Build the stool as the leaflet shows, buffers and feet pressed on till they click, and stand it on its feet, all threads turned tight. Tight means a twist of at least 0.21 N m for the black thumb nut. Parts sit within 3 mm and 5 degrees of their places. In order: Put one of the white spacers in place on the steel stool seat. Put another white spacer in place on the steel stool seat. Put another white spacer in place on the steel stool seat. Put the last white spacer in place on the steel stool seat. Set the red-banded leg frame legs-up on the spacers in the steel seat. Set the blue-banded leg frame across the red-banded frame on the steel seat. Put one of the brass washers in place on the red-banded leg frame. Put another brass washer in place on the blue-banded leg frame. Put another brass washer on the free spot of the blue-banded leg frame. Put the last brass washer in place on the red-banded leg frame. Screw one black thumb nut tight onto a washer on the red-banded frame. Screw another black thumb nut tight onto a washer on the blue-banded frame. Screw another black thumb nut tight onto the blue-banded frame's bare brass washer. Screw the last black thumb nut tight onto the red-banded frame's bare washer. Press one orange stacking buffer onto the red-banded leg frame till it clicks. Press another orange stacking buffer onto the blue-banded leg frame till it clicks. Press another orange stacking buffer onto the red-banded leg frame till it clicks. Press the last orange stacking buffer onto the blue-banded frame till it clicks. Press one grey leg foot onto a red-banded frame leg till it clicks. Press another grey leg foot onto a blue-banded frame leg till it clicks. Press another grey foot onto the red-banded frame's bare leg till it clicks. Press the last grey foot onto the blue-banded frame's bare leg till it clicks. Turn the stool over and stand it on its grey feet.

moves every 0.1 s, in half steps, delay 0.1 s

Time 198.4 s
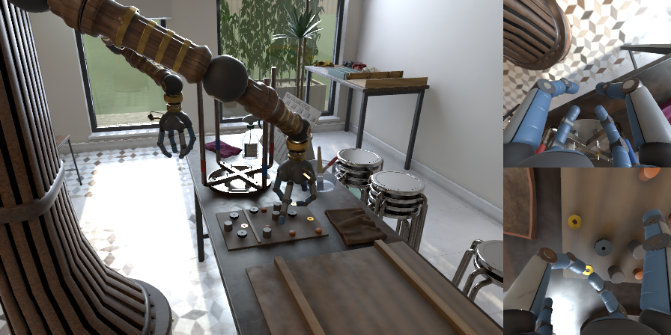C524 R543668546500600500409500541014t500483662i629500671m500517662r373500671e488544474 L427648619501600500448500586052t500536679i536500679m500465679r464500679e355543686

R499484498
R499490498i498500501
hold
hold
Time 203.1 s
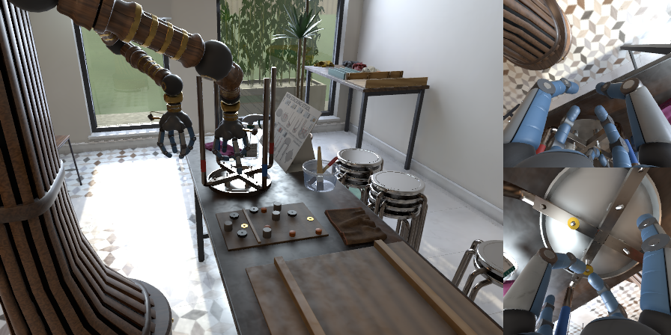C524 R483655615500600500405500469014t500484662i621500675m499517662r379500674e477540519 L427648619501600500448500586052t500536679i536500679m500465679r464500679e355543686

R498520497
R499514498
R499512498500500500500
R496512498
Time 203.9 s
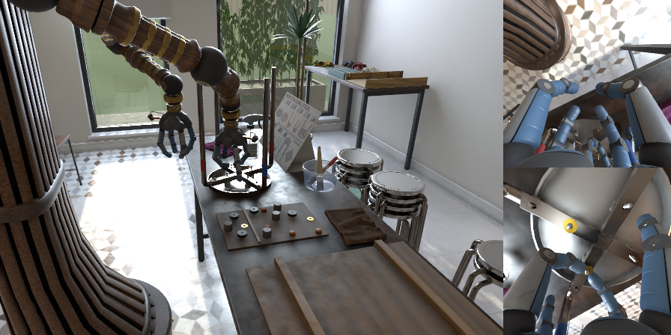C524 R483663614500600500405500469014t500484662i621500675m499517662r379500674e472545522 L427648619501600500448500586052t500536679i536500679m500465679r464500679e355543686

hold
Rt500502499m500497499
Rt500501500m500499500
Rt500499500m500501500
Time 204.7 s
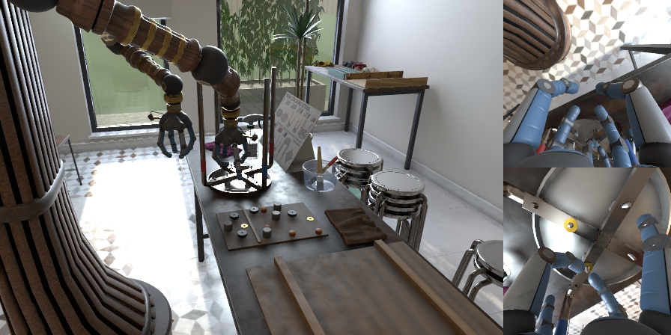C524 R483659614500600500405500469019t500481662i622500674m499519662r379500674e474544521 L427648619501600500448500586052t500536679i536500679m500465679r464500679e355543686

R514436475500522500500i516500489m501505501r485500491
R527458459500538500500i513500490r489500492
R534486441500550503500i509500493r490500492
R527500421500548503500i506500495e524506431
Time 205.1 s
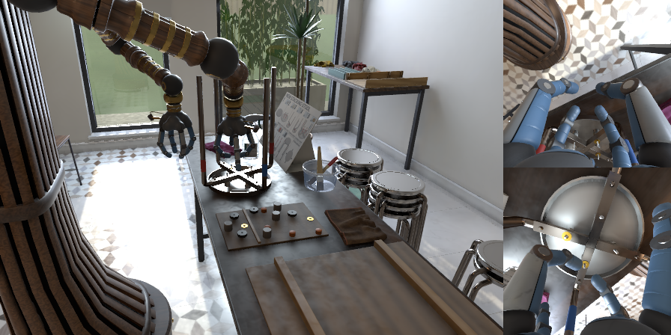C524 R489649606500600500400500496030t500475663i643500660m500525663r359500661e482539509 L427648619501600500448500586052t500536679i536500679m500465679r464500679e355543686

R511502406500540500500r495500496e528504416
R494500399500526500500e525506408
R481500395498514501500i501500499e519506407
R480500396e514502406
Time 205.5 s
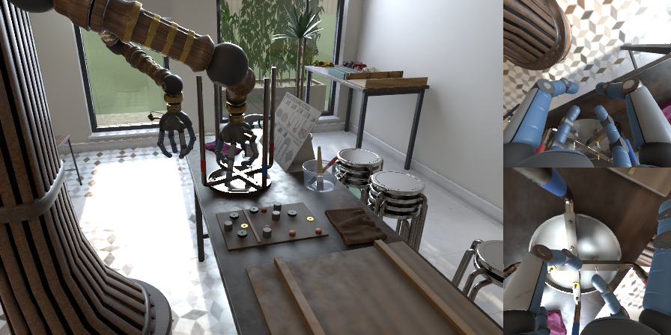C524 R489649584500600501402500518031t500475663i645500658m500525663r354500657e489539487 L427648619501600500448500586052t500536679i536500679m500465679r464500679e355543686

R480500396e511498409
R481500395e507494411
R487500396498498501500e505490410
R494500396498494501500
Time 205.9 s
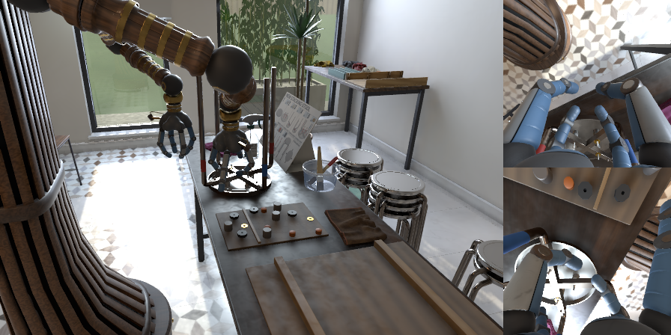C524 R486649564500600501402500519031t500475663i646500658m500525663r354500657e490538470 L427648619501600500448500586052t500536679i536500679m500465679r464500679e355543686

R504500396498490501500
R518498398498486501500
R533498402498484501500
R548500409498482501500e497468438
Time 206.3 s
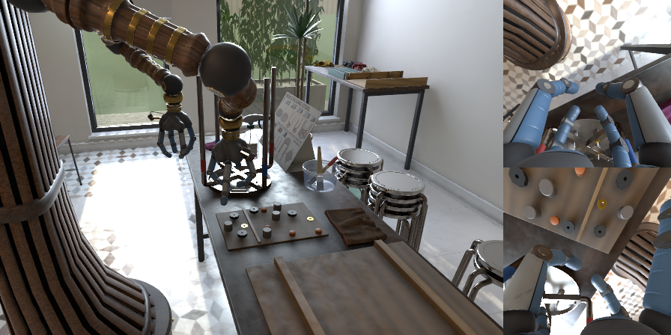C524 R490649539500600501400500509031t500475663i646500658m500525663r354500657e490533445 L427648619501600500448500586052t500536679i536500679m500465679r464500679e355543686

R562500418498480501500e501460450
R577500435498480501500
R588502451500480500500
R597504470500482500500
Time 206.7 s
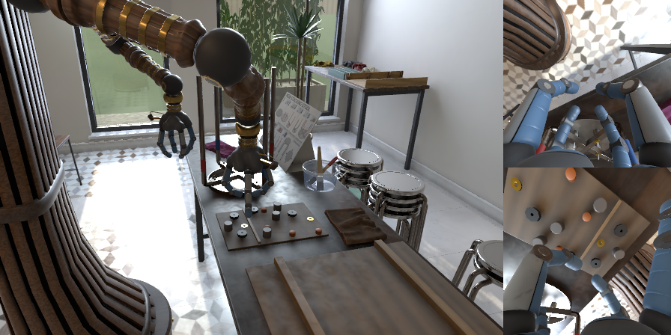C524 R504650526500600500400500495031t500475663i646500658m500525663r354500657e490527437 L427648619501600500448500586052t500536679i536500679m500465679r464500679e355543686

R598506486500482500500
R600506499499484498500e512500541
R601506506500486497500e513506552
R600508512500486497500e510514559
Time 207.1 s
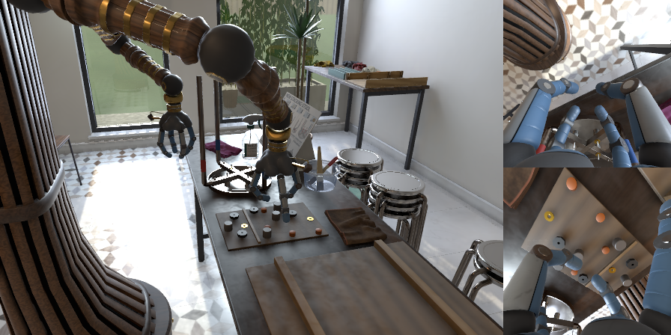C524 R530652524499600500402499480031t500475663i646500658m500525663r354500657e492526443 L427648619500600500448500586052t500536679i536500679m500465679r464500679e355543686

R597512514500486497500e507524569
R592520515500488497500e503532576
R585526513500490497500e498536580
R557532508500492497500
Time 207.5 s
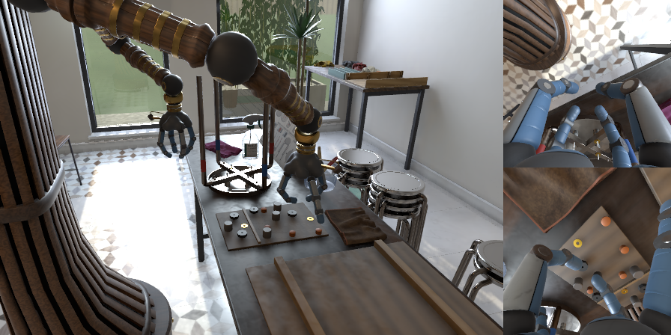C524 R549655527499600500404499471031t500475663i646500658m500525663r354500657e493530455 L427648619501600500448500586052t500536679i536500679m500465679r464500679e355543686

R531532505
R511520502
hold
hold
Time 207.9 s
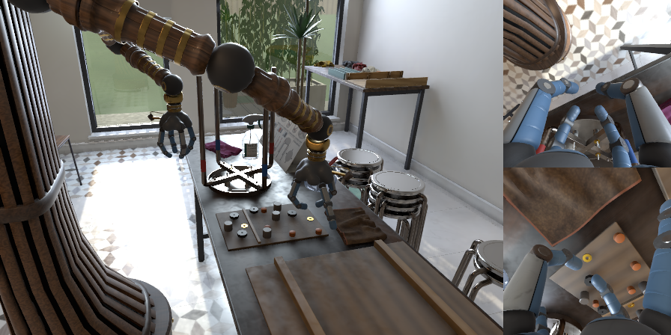C524 R555661528499600500405499469031t500475663i646500658m500525663r354500657e491536465 L427648619500600500448500586052t500536679i536500679m500465679r464500679e355543686

R498498497
hold
Re495514506
Re488528504
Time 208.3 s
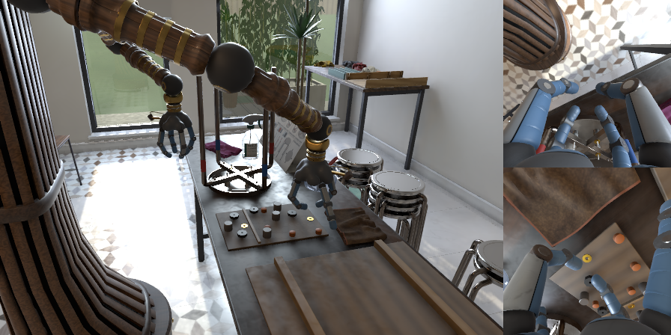C524 R556661528500600500405500469031t500475663i646500658m500525663r354500657e491536465 L427648619501600500448500586052t500536679i536500679m500465679r464500679e355543686

Re486532501
Re484534502
Re484536504
hold
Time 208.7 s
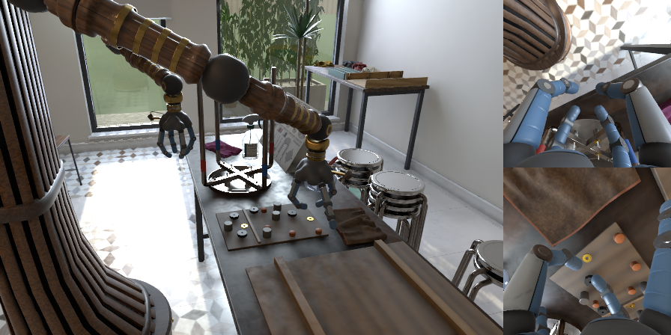C524 R555661528500600500405500469031t500475663i646500658m500525663r354500657e489542463 L427647619501600500448500586052t500536679i536500679m500465679r464500679e355543686

hold
hold
hold
R499512498
R499528498
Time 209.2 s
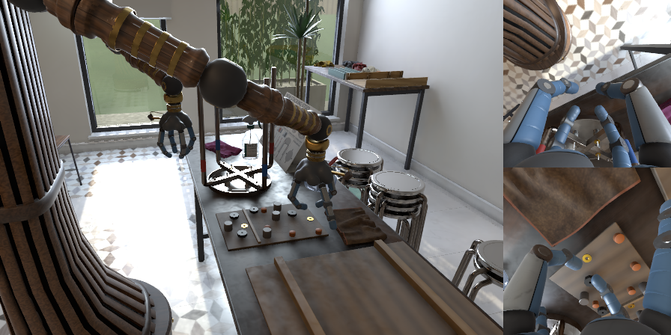C524 R555661528500600500405500469031t500475663i646500658m500525663r354500657e487544463 L427648619500600500448500586052t500536679i536500679m500465679r464500679e355543686

R497534500
R496532498
R498528497
R498524497
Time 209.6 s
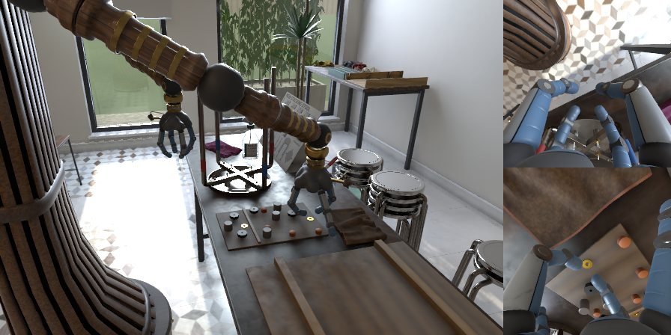C524 R555668528499600500405500469031t500475663i646500658m500525663r354500657e485548467 L427648619500600500448500586052t500536679i536500679m500465679r464500679e355543686

R497518500
R499510498
R499504496
hold
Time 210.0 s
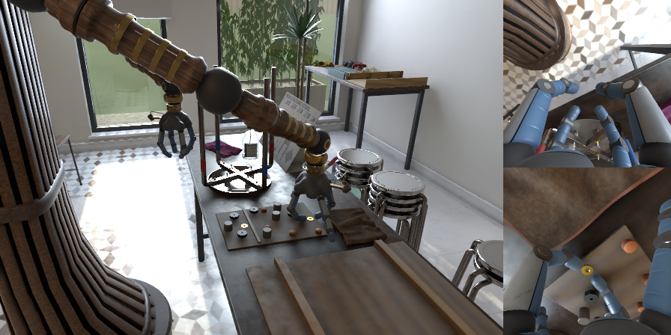C524 R556673528500600500405500469031t500475663i646500658m500525663r354500657e484551471 L427648619501600500448500586052t500536679i536500679m500465679r464500679e355543686

hold
Rt500505500m500495500
R497502500
R497500500t500505500m500495500
Rt500504500m500495500
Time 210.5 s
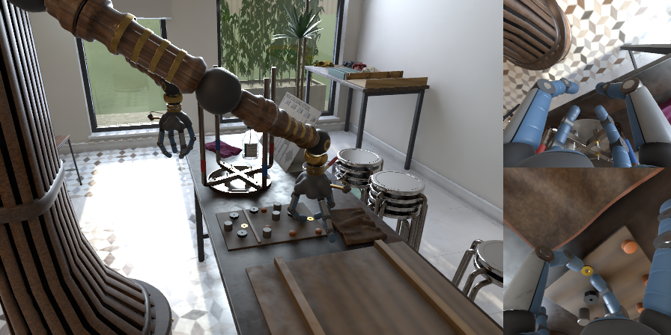C524 R556673528500600500405500469024t500479663i646500658m500522663r354500657e484551471 L427648619501600500448500586052t500536679i536500679m500465679r464500679e355543686

Rt500504500m500495500
Rt500501499m500498499r501500501
Rt500503498i494500505m500495497r506500505
Ri492500506r508500506
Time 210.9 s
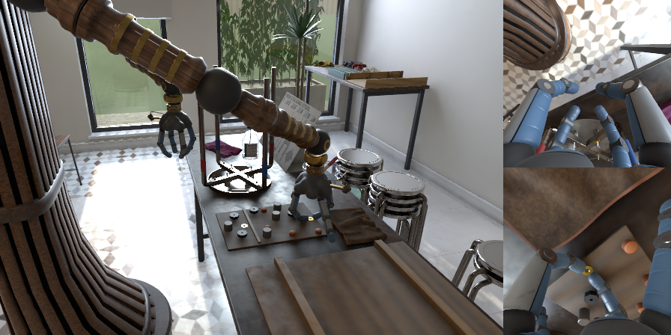C524 R556673528500600500405500469015t500483662i646500658m500518662r354500658e484551471 L427648619501600500448500586052t500536679i536500679m500465679r464500679e355543686

R498496497i492500506r508500506
R498490497i492500506r508500506
R498484497500498500500i492500505r508500506
R498478497i492500505r508500505
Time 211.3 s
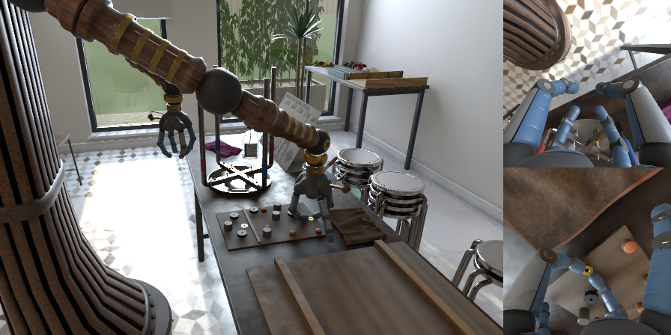C524 R555672528500600500405500469015t500483662i635500666m501517662r365500666e484550470 L427648619500600500448500586052t500536679i536500679m500465679r464500679e355543686

R498474497500500500500i493500505r508500505
R499474498i495500503r508500505
R499476498i494500504r507500504
R498480497i493500504r505500503
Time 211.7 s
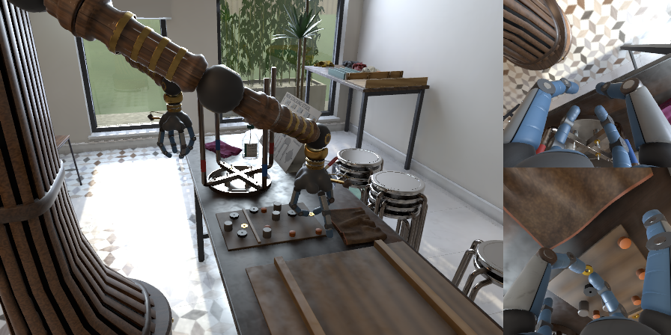C524 R556667528500600500405500468015t500483662i628500671m501517662r374500671e485548467 L427648619501600500448500586052t500536679i536500679m500465679r464500679e355543686

R497484500
hold
R499496498
hold
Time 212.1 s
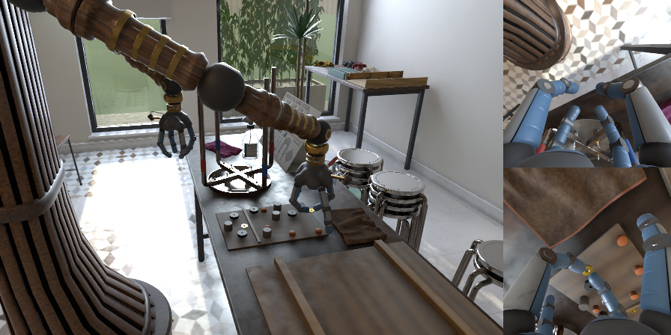C524 R556664528500600500405500468015t500483662i621500674m501517662r378500674e486547465 L427648619501600500448500586052t500536679i536500679m500465679r464500679e355543686

hold
R492478496
R482458496500502500500
R456450490500506500500e505480442
R426456487501510502500e497486424
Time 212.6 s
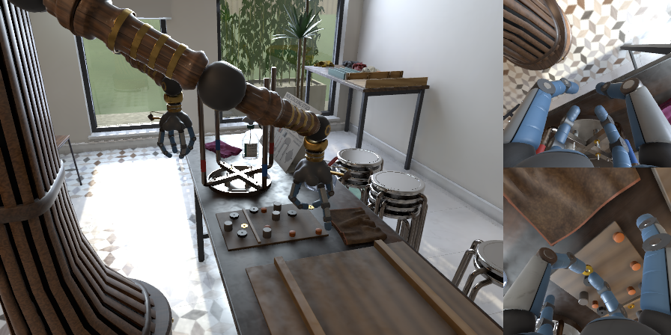C524 R554660528500600500405500469014t500483662i621500674m500517662r378500674e487545460 L427648619500600500448500586052t500536679i536500679m500465679r464500679e355543686

R410464481501512502500e489494419
R397476480500514503500e480504428
R391486482500514503500e477508438
R390490488500514503500e476510446
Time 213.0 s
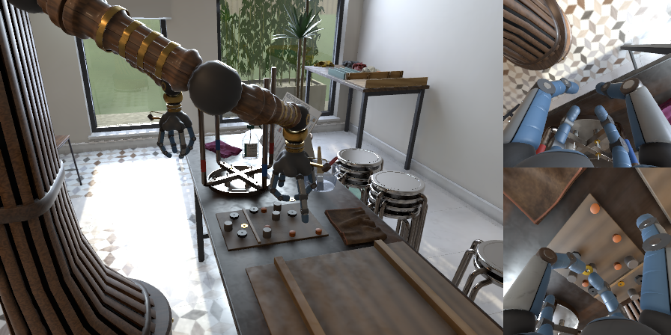C524 R532651524501600500402501479014t500483662i621500674m500517662r378500674e483544437 L427647619501600500448500586052t500536679i536500679m500465679r464500679e355543686

R390492495500516503500e475516459
R390494505500518503500e475522471
R393496523500520503500e480528492
R400496540500520503500
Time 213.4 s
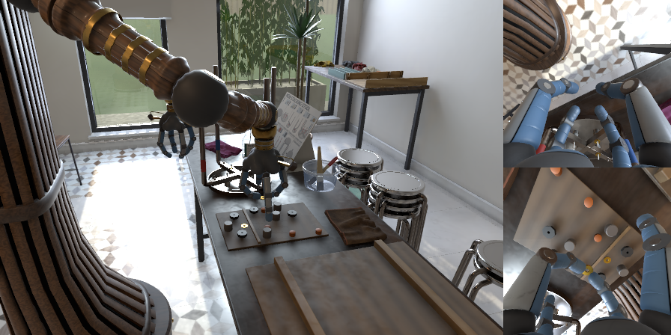C524 R511650524501600500400501490014t500483662i621500674m500517662r378500674e478546430 L427647619501600500448500586052t500536679i536500679m500465679r464500679e355543686

R413498560500520503500
R427498577498520501500
R445500591500518500500
R464500600501514502500
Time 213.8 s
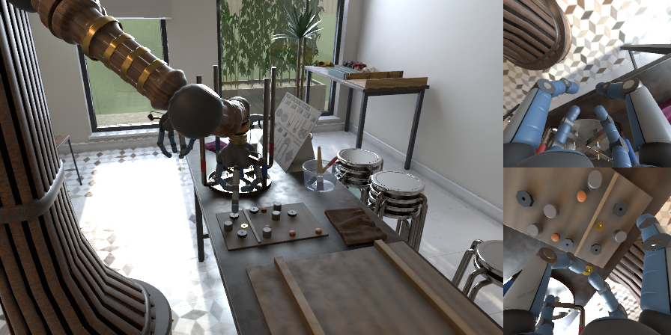C524 R492649536500600500400500506014t500483662i621500674m500517662r378500674e476554436 L427647619500600500448500586052t500536679i536500679m500465679r464500679e355543686

R485500602501508502500
R500498603500504500500
R501498605500500500500
R496498604502496499500e511494605
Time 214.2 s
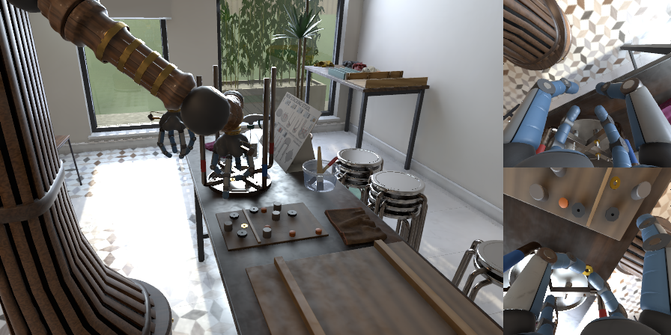C524 R488649563499600499401499514014t500483662i621500674m500517662r378500674e479558464 L427648619500600500448500586052t500536679i536500679m500465679r464500679e355543686

R482498602503492498500e506490601
R470498598503490498500
R461498597502486499500
R462498591502482499500
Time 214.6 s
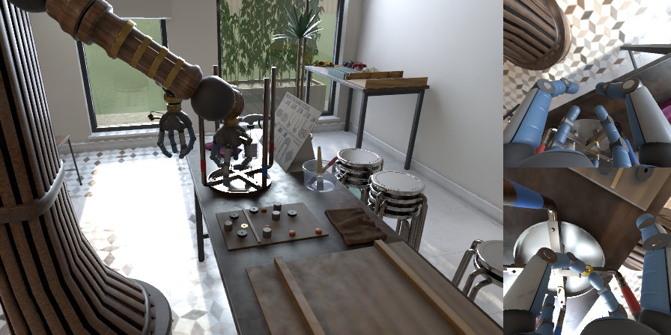C524 R484650583499600499400499510014t500483662i621500674m500517662r378500674e479557481 L427648619500600500448500586052t500536679i536500679m500465679r464500679e355543686

R505496558503470498500
R556498516504460499500
R588500481503462500500
R589508463503468500500e519478486
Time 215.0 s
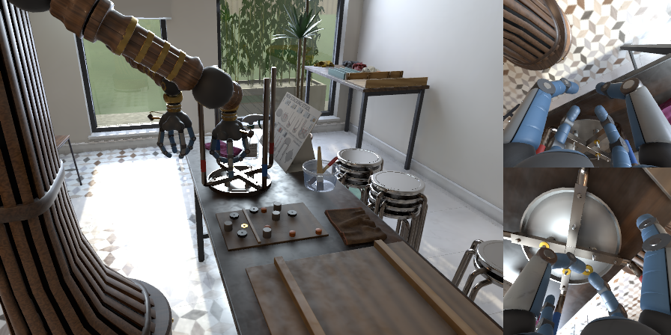C524 R488650596499600499401499484014t500483662i621500674m500517662r378500674e480552495 L427648619501600500448500586052t500536679i536500679m500465679r464500679e355543686

R569516465502478499500
R540524476502486499500
R516516491
R504504495
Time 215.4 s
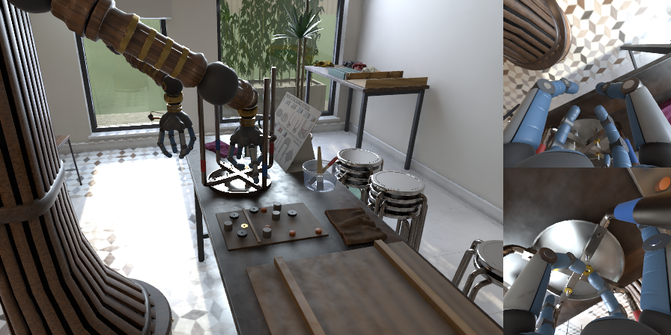C524 R501654591499600500405499469014t500483662i621500674m500517662r378500674e481551493 L427648619500600500448500586052t500536679i536500679m500465679r464500679e355543686

hold
hold
R498510497
R498520497
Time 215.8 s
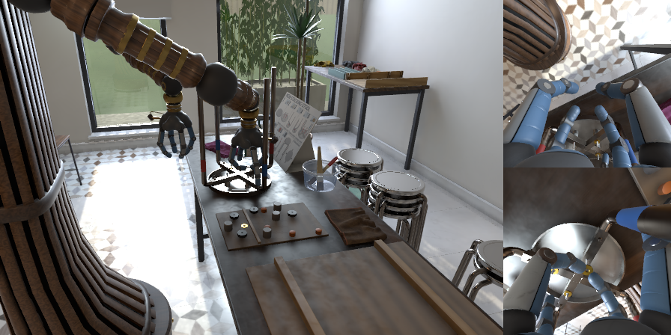C524 R501654590499600500405500469014t500483662i621500674m500517662r378500674e481551493 L427648619501600500448500586052t500536679i536500679m500465679r464500679e355543686

R496520498
R498514497
R498512497
R500512497
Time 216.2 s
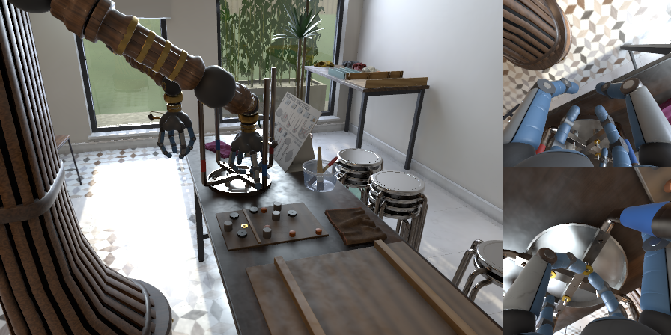C524 R501659590499600500405499469014t500483662i621500674m500517662r378500674e480553494 L427648619500600500448500586052t500536679i536500679m500465679r464500679e355543686

R500514497
R499516498
hold
R498502497
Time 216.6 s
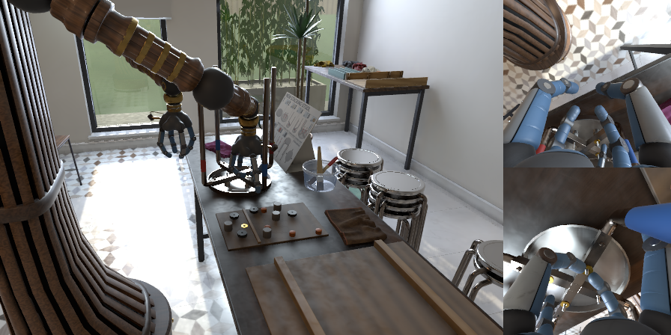C524 R501662590499600500405499469014t500483662i621500674m500517662r378500674e478555495 L427648619501600500448500586052t500536679i536500679m500465679r464500679e355543686

hold
hold
R499496498t500502499m500497498
Rt500501500m500499500
Rt500499500m500501500
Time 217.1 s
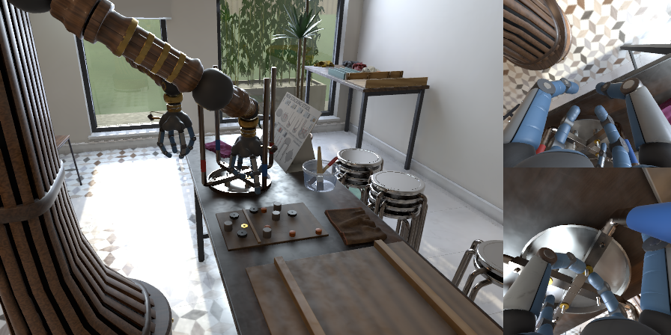C524 R501663590500600500405500469014t500483662i621500674m500517662r378500674e478555495 L427648619501600500448500586052t500536679i536500679m500465679r464500679e355543686

R499494498t500498500m500502500
R498474497t500497500m500503500
R497452500500502500500t500493500i512500493m500507500r488500493
R487438517500512500500i516500490m500506501r484500490e514474509
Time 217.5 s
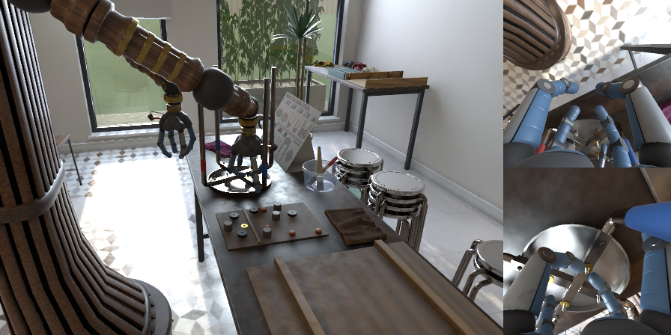C524 R501660590500600500405500469018t500481662i621500674m500518662r378500674e479554494 L427648619500600500448500586052t500536679i536500679m500465679r464500679e355543686

R472438537500524500500i516500489m500505501r484500489e508474529
R456460556500538500500t500498501i513500491r487500490
R447488560500550500500i509500493r491500493
R453502524500556500500i506500495r494500495
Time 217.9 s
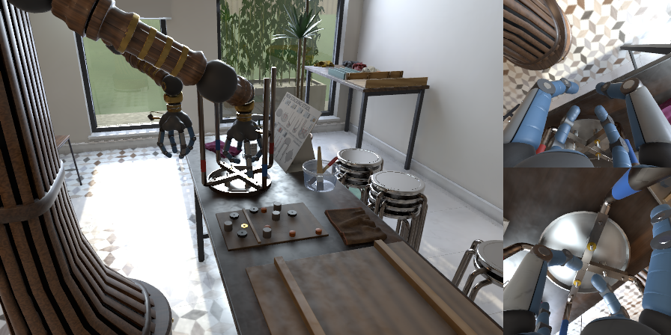C524 R494649600500600501400500492030t500475663i642500661m500525663r359500661e479551501 L427648619500600500448500586052t500536679i536500679m500465679r464500679e355543686

R465502476500556500500
R482500427500552500500i505500496e501528430
R492500397500546500500r499500499e503528402
R497498389501538502500e497530394
